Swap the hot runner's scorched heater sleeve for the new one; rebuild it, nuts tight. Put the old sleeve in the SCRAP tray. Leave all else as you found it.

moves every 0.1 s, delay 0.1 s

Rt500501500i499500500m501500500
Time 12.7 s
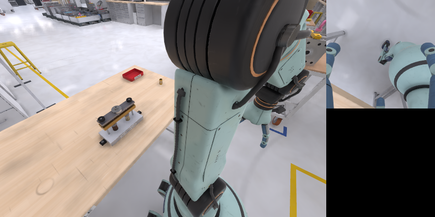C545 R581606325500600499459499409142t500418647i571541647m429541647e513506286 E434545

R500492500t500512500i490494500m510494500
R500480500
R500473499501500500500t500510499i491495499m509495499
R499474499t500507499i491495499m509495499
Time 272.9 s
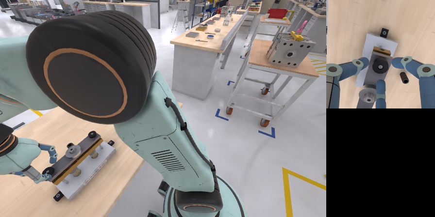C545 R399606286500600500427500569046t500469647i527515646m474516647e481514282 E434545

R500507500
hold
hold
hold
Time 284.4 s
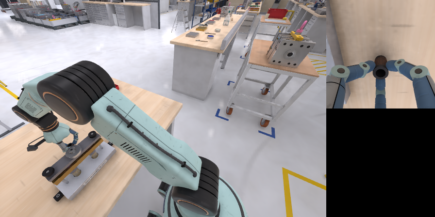C545 R383638326500600500452500588021t500481646i516509646m483509646e455536299 E434545

R500482500t500511495i485491492m516492492
R500467500
R501453500
R501443500
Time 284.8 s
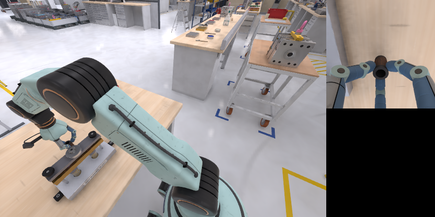C545 R383627326500600500452500588021t500482646i516510646m483509646e459532298 E434545

R500440500
R500439500
R500441499
R500450499
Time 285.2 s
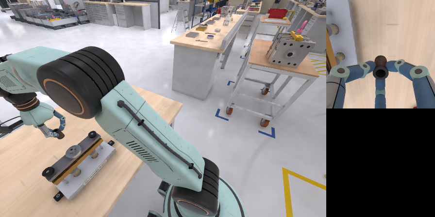C545 R383602326500600500452500588021t500482646i516510646m483509646e464527296 E434545

R500463500
R500480500
R500492500
hold
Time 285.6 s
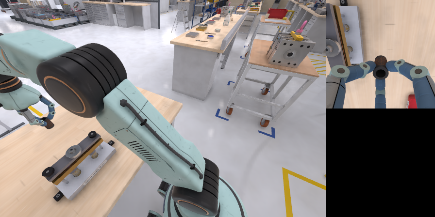C545 R383588326500600500452500588021t500482646i516510646m483509646e464527296 E434545

hold
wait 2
R500498500i486490492m517493492
R500491501e500492500
R499483501e501482500
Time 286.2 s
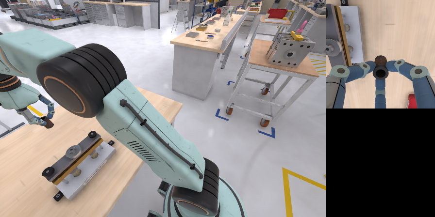C545 R383588326500600500452500588021t500482646i516509646m484509646e464526296 E434545

R499476500501500501500e501475499
R499472500e501476499
R500474500e500477500
R500478500e499476501
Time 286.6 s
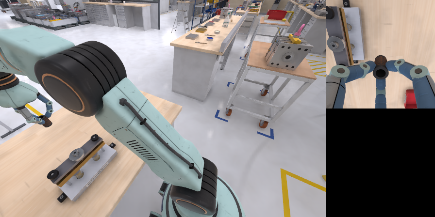C545 R382585326499600501452499588021t500482646i516509646m484510646e464524296 E434545

R499481501e499475500
R499480500e500473500
R500479500e500471500
R500483500e500470500
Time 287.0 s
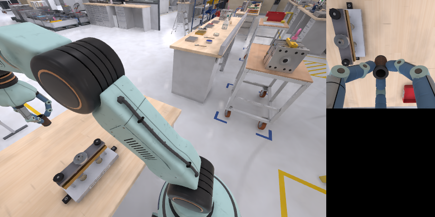C545 R381586326499600501452499588021t500482646i516509646m484510646e463524296 E434545

R501490500e500472500
R501498499499500499500e500484500
R501502499
hold
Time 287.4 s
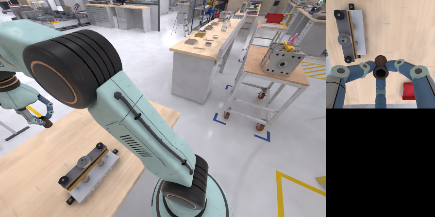C545 R381589326500600500452500588021t500482646i516509646m484510646e463522296 E434544

hold
hold
B500500499
Ri485492492m515492492 B502497492
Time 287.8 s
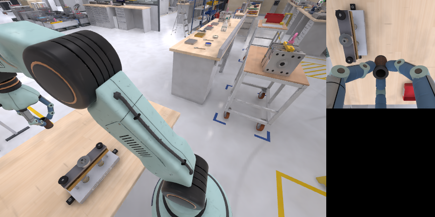C545 R381589326500600500452500588021t500482646i516509646m484510646e462522297 E434545

B505491479
B507483464
R500500504 B510477451
B512473441
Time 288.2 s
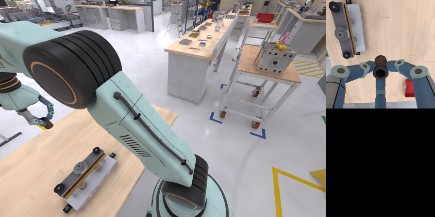C545 R381589327500600500452500588021t500482646i516510646m484509646e463522300 E434544

B513470433
B513468429
B513467427
B513468430
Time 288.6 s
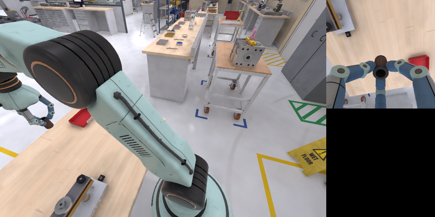C545 R381590327500600500452500588021t500482646i516510646m484509646e463522297 E434544

B512471436
B510476446
R501498497501500500500 B508481458
R501498498 B506487471
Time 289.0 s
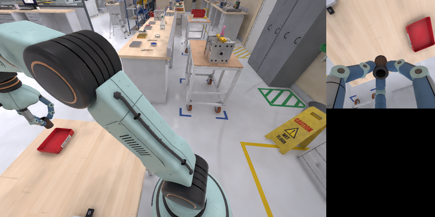C545 R381590326500600500452500588021t500482646i516510646m484509646e463522298 E434545

R500499499 B503494486
hold
hold
hold
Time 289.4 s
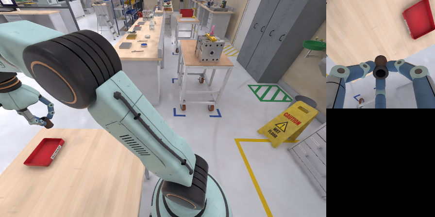C545 R381590326500600500452500588021t500482646i516510646m484509646e463522296 E434545

hold
hold
hold
hold
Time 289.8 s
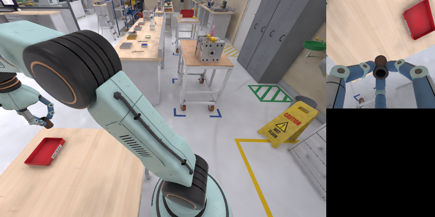C545 R381589326500600500452500588021t500482646i516510646m484509646e463522297 E434545

R493509501
R484519502
R473532503
R466540504500500501500
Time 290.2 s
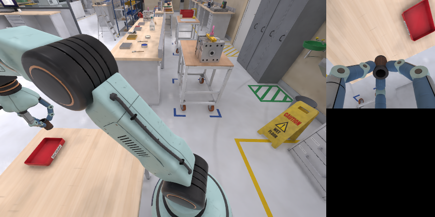C545 R376595327500600500452500588021t500482646i516510646m484509646e456527298 E434545

R463546505502500506500
R462547505504500512500i486490493m516493492
R463548504504500515500
R462547504504500515500
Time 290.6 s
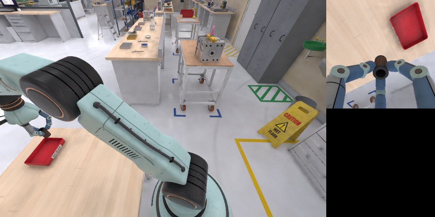C545 R360615329490599503452492588021t500482646i516509646m484509646e447537300 E434545

R462546505503500509500
R461546505
R461547505
R464543504i484491492
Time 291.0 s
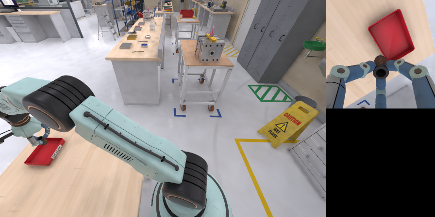C545 R345633331480598506453485587021t500482646i517509646m484510646e438549302 E434545

R473533503
R482522502
R490511502
R497503501
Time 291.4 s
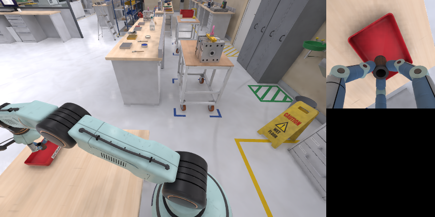C545 R333649332480598506453485587021t500482646i516509646m484510646e427572304 E434545

R500499500500500501500
R500499500500500501500
R500499500
hold
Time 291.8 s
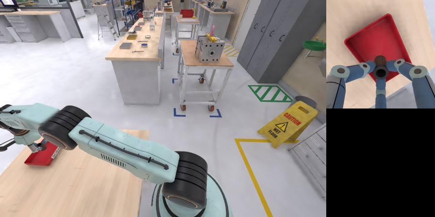C545 R333649332479598506454484587021t500482646i516509646m484510646e427571304 E434545

R500501500
R500510499
R500520497500499500500
R500525496
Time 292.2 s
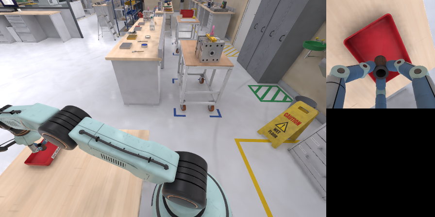C545 R333652332479598506453484587021t500482646i516509646m484510646e427573304 E434545

R499524497500500500500
R500518498
R500511500
hold
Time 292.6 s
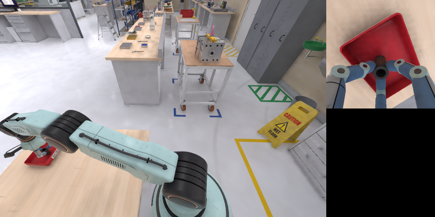C545 R333661331479598506453484587021t500482646i516509646m484510646e426577304 E434545

R500501500
hold
hold
Rt500508497i488493494m511493495
R500498500500499500500t500503499i496498498m504498498
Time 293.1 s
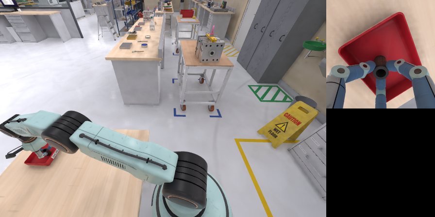C545 R332662331479598506453484587021t500481646i516509646m484510646e426577304 E434545

Rt500499500i501500500m499501500
R500498501t500497500i503502500m498502500
R500490500t500495500i504502500m497503500
R501480500t500483500i516509500m486508500
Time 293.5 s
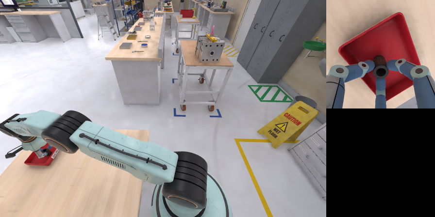C545 R332660331479598506452484587028t500478646i519511647m481511646e426576304 E434545

R504467498500501500500t500474500i523513500m477513500
R509457497t500479500i519511500
R518452495
R526455493
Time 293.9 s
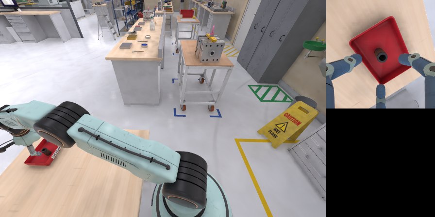C545 R337643330479597506453484587077t500453646i540523647m460523646e431561302 E434545

R529458492
R527461492
R520471494
R513480496
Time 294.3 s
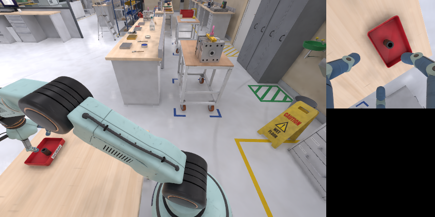C545 R347626327478597507453484587079t500452646i541524647m459524646e441542300 E434545

R506492498
R502498499
hold
R500500500
E502500
E515500
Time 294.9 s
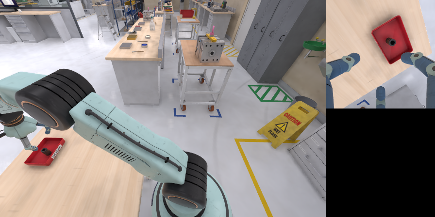C545 R349624326479598506453484587079t500452646i541524647m459524646e443540299 E434545

E540500
E572500
E603500
E629500
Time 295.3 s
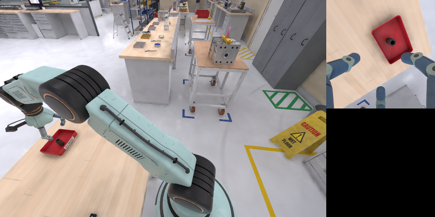C545 R371624352481598510471484594079t500452646i541524647m459524646e458540308 E445545

E646500
E652500
E648500
E634500
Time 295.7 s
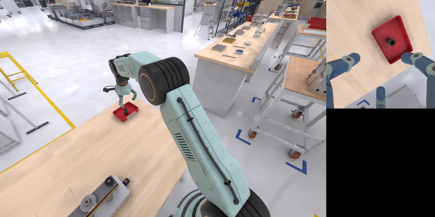C545 R467624402490598520531484594079t500452646i541524647m459524646e512540315 E480545

E611500
E578500
E545500
hold
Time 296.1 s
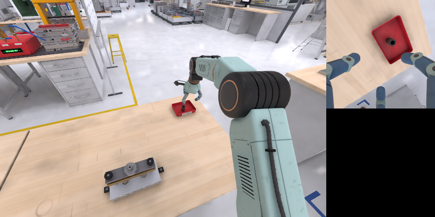C545 R548624397500598522570484570079t500452646i541524647m459524646e550540299 E507545

hold
hold
hold
hold
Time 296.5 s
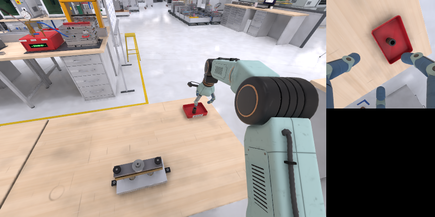C545 R555624395501598522573484567079t500452646i541524647m459524646e553540297 E509545

hold
hold
hold
hold
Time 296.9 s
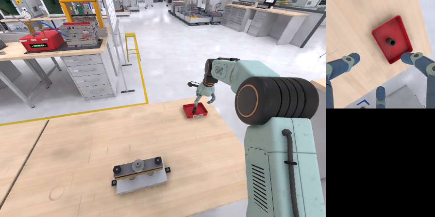C545 R556624395501598522573484567079t500452646i541524647m459524646e553540297 E509545

hold
hold
hold
hold
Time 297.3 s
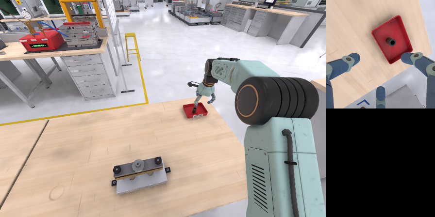C545 R556624395501598522573484567079t500452646i541524647m459524646e553540297 E509545

done
